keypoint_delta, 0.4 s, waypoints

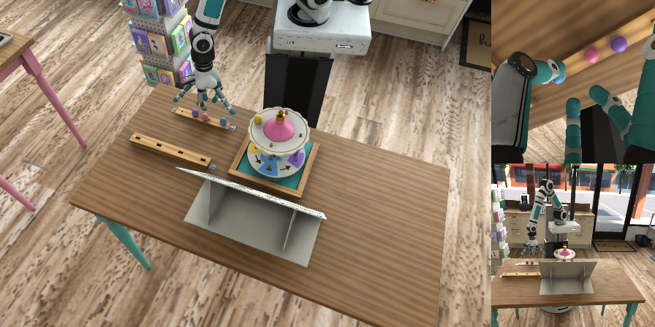R -144 937 890, -1 99 -12, 31 12 94, 39, tips 0 -27 147, 109 -35 133, 16 22 146, -16 22 146, -110 -36 131. Base. Camera 1061, 0 83 55, 100 1 0

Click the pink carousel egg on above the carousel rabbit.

R477538502500508533504494523i504499496m500500500r500500500l497499496
